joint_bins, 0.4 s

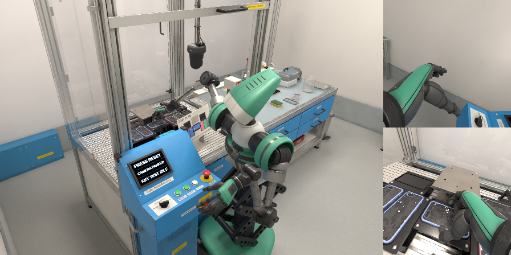R joints 36 127 -84 95 42 0 130, 255 -757 87, 44 7 -89, 19 -98 1, 41, tips 16 10 115, 15 87 116, 7 45 62, -10 43 56, -22 42 51. L joints 27 16 15 144 20 -91 68, 498 262 317, 69 -52 -50, -67 -73 -16, 96, tips 15 12 123, 21 -106 124, 4 -106 125, -13 -107 122, -28 -104 102. Torso joints 218. Base. Camera 937 902 1093, -44 -74 -51, -86 51 1

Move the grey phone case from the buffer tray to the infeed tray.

142 146 98 126 127 156 120 111 128 127 129 128 128 129 128 127 136 128 127 133 128 126 132 128 128 128 128 128 128 128 255 128 128 128 128 128 128 128 128 128 128 128 128 128 128 128 128 128 128 128
